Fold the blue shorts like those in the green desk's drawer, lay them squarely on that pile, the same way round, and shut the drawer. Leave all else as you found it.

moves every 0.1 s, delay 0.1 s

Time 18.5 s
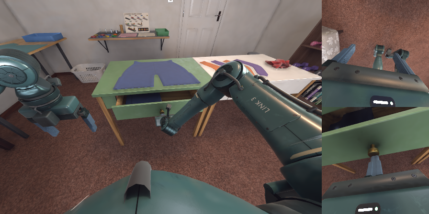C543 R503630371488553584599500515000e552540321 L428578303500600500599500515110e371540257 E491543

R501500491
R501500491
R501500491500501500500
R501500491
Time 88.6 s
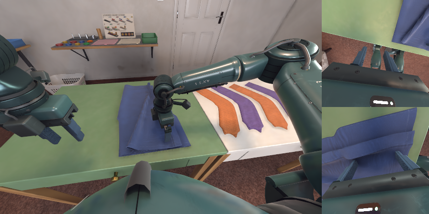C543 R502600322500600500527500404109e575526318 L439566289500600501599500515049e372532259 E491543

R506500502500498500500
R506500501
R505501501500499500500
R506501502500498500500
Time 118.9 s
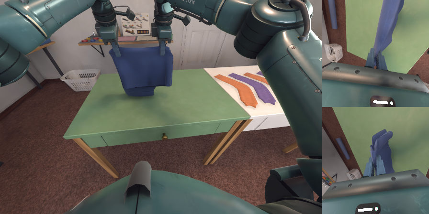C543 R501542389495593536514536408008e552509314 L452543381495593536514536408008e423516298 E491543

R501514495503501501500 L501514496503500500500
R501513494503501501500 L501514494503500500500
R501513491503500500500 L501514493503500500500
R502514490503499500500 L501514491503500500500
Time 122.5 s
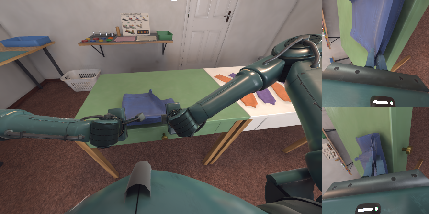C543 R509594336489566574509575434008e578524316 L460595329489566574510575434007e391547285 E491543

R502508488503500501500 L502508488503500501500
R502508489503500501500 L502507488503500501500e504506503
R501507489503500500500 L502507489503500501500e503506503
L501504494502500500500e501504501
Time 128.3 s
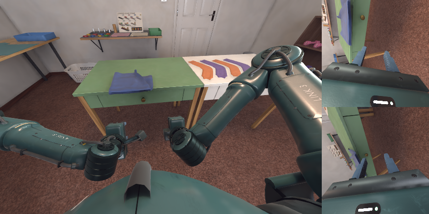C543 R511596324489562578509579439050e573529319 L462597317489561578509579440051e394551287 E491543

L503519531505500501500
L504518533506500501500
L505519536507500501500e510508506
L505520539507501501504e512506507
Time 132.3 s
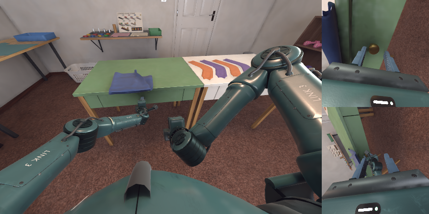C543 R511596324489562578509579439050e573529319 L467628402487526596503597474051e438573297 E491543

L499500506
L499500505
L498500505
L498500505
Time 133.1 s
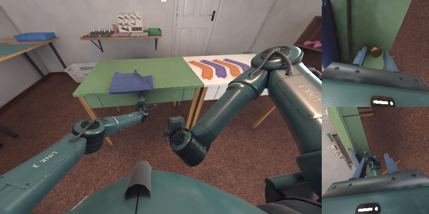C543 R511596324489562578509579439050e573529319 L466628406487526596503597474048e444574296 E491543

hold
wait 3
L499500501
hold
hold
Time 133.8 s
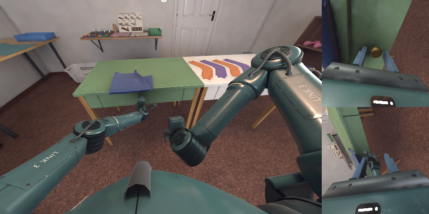C543 R511596324489562578509579439050e573529319 L465628406487526596503597474048e444574296 E491543

L501500500500501500460
L500500500500500500460
L499500500500500500460
L500500500500500500462
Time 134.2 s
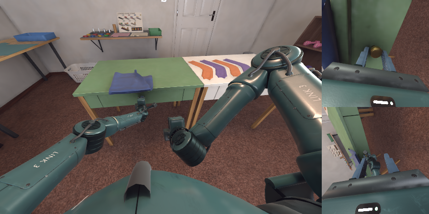C543 R511596324489562578509579439050e573529319 L465628406487526596503597474034e444574296 E491543

hold
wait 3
L501501496
L502501492
L502501488
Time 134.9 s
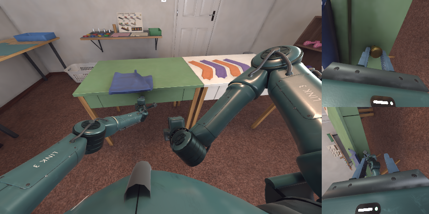C543 R511597324489562578509579439050e573529319 L465628406487526596503597475032e444574296 E491543

L503501487
L502501487
L502501486e485494502
L502501486
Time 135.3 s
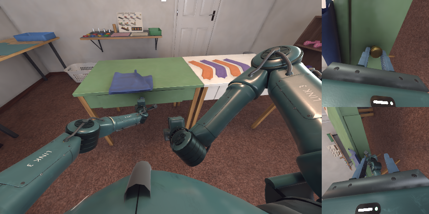C543 R511597324489562578509579439050e573529319 L466628403487526596503597475032e439573296 E491543

L502501486
L502501487
L502501486
L502501486
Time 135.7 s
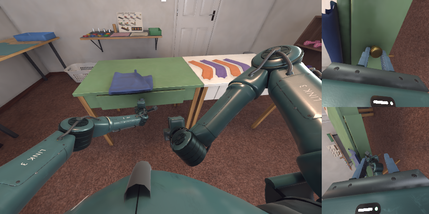C543 R511596324489562578509579439050e573529319 L466628399487525596503597475032e435572297 E491543

L502501486
L502501486
L502501486
L502501486
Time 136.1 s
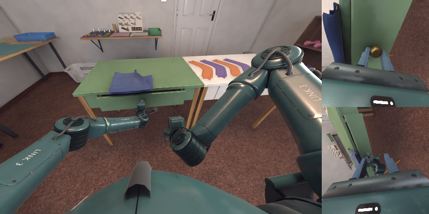C543 R511596324489562578509579439050e573529319 L467628395487525596503597475032e431571297 E491543

L502501486
L502501486
L502501486
L502501486
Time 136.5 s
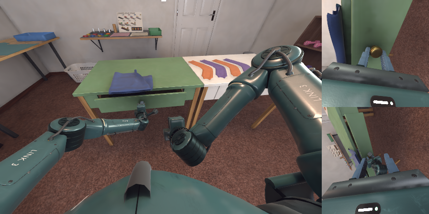C543 R511596324489562578509579439050e573529319 L467628391487525596503597475032e429571296 E491543

L502501486
L503501485
L503501485
L503502485
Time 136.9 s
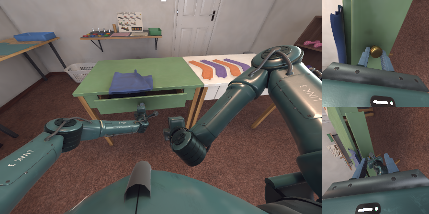C543 R511596324489562578509579439050e573529318 L468628387487525596503597475032e426571296 E491543

L502502486
L502502485e495498500
L503502485
L503502485
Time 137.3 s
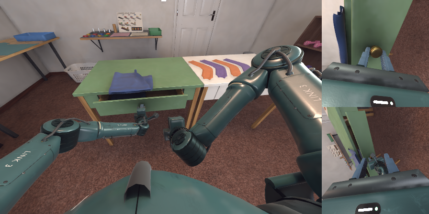C543 R511596324489562578509579439050e573529319 L468628383487525596503597475032e424571295 E491543

L503502485
L503502485
L503502485
L503502485
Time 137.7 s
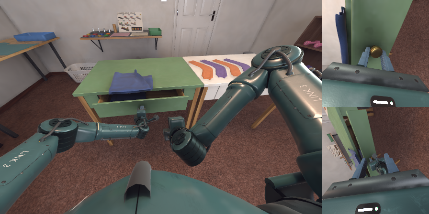C543 R511596324489562578509579439050e573529319 L469628379487525596503597475032e423571295 E491543

L503502484
L503502484
L503502485
L503502485
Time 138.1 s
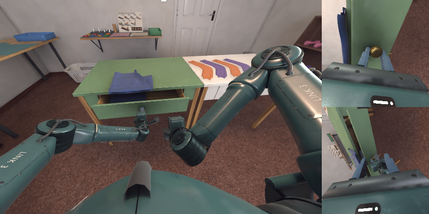C543 R511596324489562578509579439050e573529319 L470627375487525596503597475032e421571294 E491543

L503502485
L503502484
L503502484
L503502484
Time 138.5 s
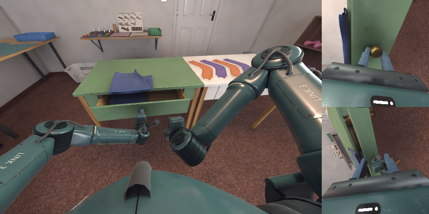C543 R511596324489562578509579439050e573529319 L470627372487525596503597475032e420572294 E491543

L503502485
L502502488e498498500
hold
hold
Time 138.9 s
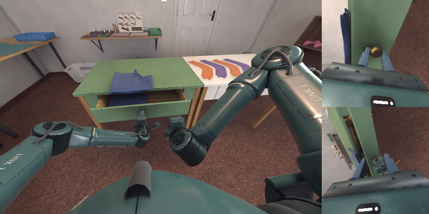C543 R511596324489562578509579439050e573529319 L471627368487525596503597475032e419572293 E491543

hold
L502502490
L503502486
L503502483
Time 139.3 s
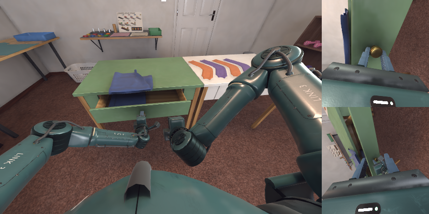C543 R511596324489562578509579439050e573529318 L471627367487525596503597475032e419572293 E491543

L503502483
L503502483
L503502483
L503502483
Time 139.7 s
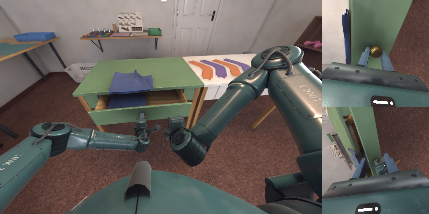C543 R511596324489562578509579439050e573529319 L471627363487525596503597475032e418572293 E491543

L503502483
L503502483
L504502483
L504502483
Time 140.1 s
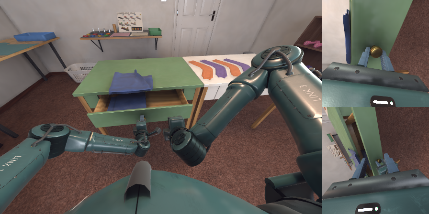C543 R511596324489562578509579439050e573529319 L472627358487525596503597475032e417573292 E491543

L504502483
L504502482e498500499
L504502482
L504502483
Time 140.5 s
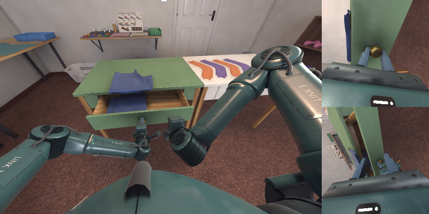C543 R511596324489562578509579439050e573529319 L472628354486525596503597475032e417574291 E491543

L504502483
L504502483498501499500
L504502483
L504502483
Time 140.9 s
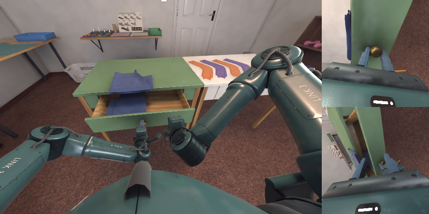C543 R511596324489562578509579439050e573529319 L473628349486526596504597475032e416575291 E491543

L504502482499501500500
L504502482
L504502483
L504502483
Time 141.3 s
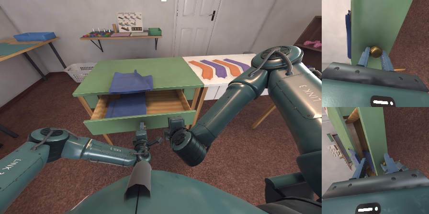C543 R511596324489562578509579439050e573529319 L474628345486526596504597475032e416576290 E491543

L504502483e501502500
L504502482
L504502482
L504502482
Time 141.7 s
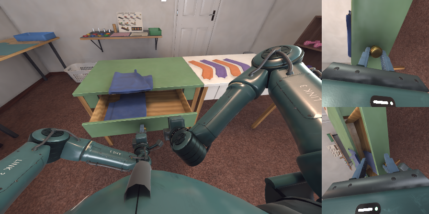C543 R511596324489562578509579439050e573529319 L474627340486526596504597475032e416576290 E491543

L504502483
L504502483
L504502483
L505502482
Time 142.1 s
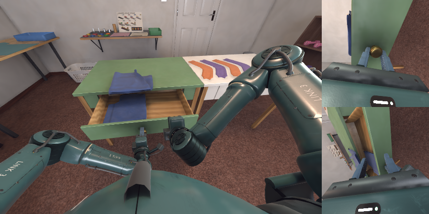C543 R511596324489562578509579439050e573529319 L475627336486526596504597475032e416578289 E491543

L505502482
L505502483
L505502483
L505502483e498510492
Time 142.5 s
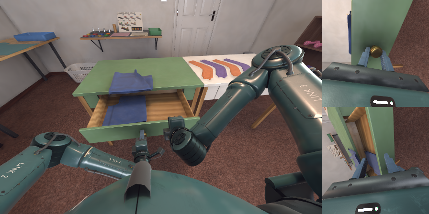C543 R511596324489562578509579439050e573529319 L475627332486526596504597475032e416579288 E491543

L505502482e497512490
L505502482e498511491
L505501482e498511492
L505501483e498511491
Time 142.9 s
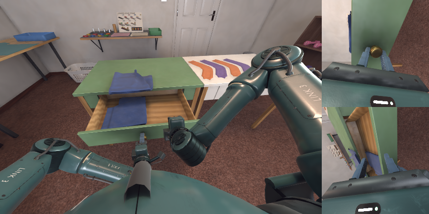C543 R511596324489562578509579439050e573529319 L476627327486526596504597475032e415583285 E491543

L505501483e498511491
L505501483e499510490
L505501483e499510490
L505501483e499510490
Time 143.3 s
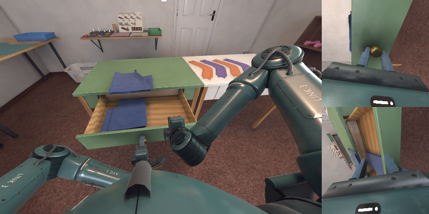C543 R511596324489562578509579439050e573529319 L477627323486526596504597475032e414587282 E491543

L505501482e499511490
L505501482e499511490
L505501483e500510490
L505501483e500510490
